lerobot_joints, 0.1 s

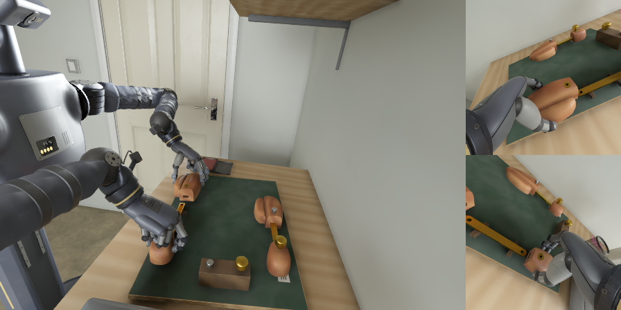R joints 87 50 -95 132 -133 81 -95, 460 -141 53, -1 1 -100, 100 3 -1, 44, tips 15 16 124, 24 74 125, 6 76 125, -10 42 56, -22 41 51. L joints 80 59 -91 137 42 -67 95, 449 127 57, 3 -31 -95, -100 -3 -2, 77, tips 15 -3 125, 24 -96 126, 6 -95 125, -10 -43 56, -22 -42 51. Torso joints 676. Base. Camera 616 -517 461, -3 91 -41, 99 7 8
{"right_j1.pos": 86.7, "right_j2.pos": 49.7, "right_j3.pos": -94.5, "right_j4.pos": 132.1, "right_j5.pos": -132.8, "right_j6.pos": 81.4, "right_j7.pos": -94.5, "right_grip.pos": 46, "right_thumb_x.pos": 14.7, "right_thumb_y.pos": 15.7, "right_thumb_z.pos": 124.3, "right_index_x.pos": 23.6, "right_index_y.pos": 74.5, "right_index_z.pos": 125.1, "right_middle_x.pos": 6.1, "right_middle_y.pos": 75.8, "right_middle_z.pos": 125.3, "right_ring_x.pos": -10.0, "right_ring_y.pos": 42.0, "right_ring_z.pos": 56.3, "right_little_x.pos": -22.0, "right_little_y.pos": 41.4, "right_little_z.pos": 50.9, "left_j1.pos": 80.1, "left_j2.pos": 58.9, "left_j3.pos": -91.0, "left_j4.pos": 136.7, "left_j5.pos": 41.7, "left_j6.pos": -67.0, "left_j7.pos": 94.7, "left_grip.pos": 80, "left_thumb_x.pos": 15.0, "left_thumb_y.pos": -3.4, "left_thumb_z.pos": 124.9, "left_index_x.pos": 23.8, "left_index_y.pos": -96.2, "left_index_z.pos": 126.1, "left_middle_x.pos": 5.8, "left_middle_y.pos": -94.8, "left_middle_z.pos": 125.3, "left_ring_x.pos": -9.9, "left_ring_y.pos": -42.7, "left_ring_z.pos": 55.8, "left_little_x.pos": -21.7, "left_little_y.pos": -41.6, "left_little_z.pos": 50.9, "t1.pos": 675.8, "forward.pos": 0.0, "left.pos": 0.0, "turn_left.pos": 0.0}

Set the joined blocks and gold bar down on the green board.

{"right_j1.pos": 86.7, "right_j2.pos": 49.8, "right_j3.pos": -94.6, "right_j4.pos": 132.1, "right_j5.pos": -132.9, "right_j6.pos": 81.4, "right_j7.pos": -94.6, "right_grip.pos": 31, "right_thumb_x.pos": 15.9, "right_thumb_y.pos": 34.7, "right_thumb_z.pos": 121.1, "right_index_x.pos": 22.8, "right_index_y.pos": 66.2, "right_index_z.pos": 123.6, "right_middle_x.pos": 5.7, "right_middle_y.pos": 66.5, "right_middle_z.pos": 122.7, "right_ring_x.pos": -10.5, "right_ring_y.pos": 41.5, "right_ring_z.pos": 56.9, "right_little_x.pos": -21.6, "right_little_y.pos": 41.4, "right_little_z.pos": 50.8, "left_j1.pos": 77.8, "left_j2.pos": 59.7, "left_j3.pos": -91.9, "left_j4.pos": 137.5, "left_j5.pos": 38.8, "left_j6.pos": -66.3, "left_j7.pos": 95.4, "left_grip.pos": 65, "left_thumb_x.pos": 15.3, "left_thumb_y.pos": -20.2, "left_thumb_z.pos": 124.8, "left_index_x.pos": 23.8, "left_index_y.pos": -90.5, "left_index_z.pos": 127.1, "left_middle_x.pos": 5.8, "left_middle_y.pos": -84.9, "left_middle_z.pos": 125.2, "left_ring_x.pos": -10.0, "left_ring_y.pos": -42.5, "left_ring_z.pos": 56.1, "left_little_x.pos": -21.4, "left_little_y.pos": -41.6, "left_little_z.pos": 50.9, "t1.pos": 675.9, "forward.pos": -0.1, "left.pos": 0.0, "turn_left.pos": 0.0}
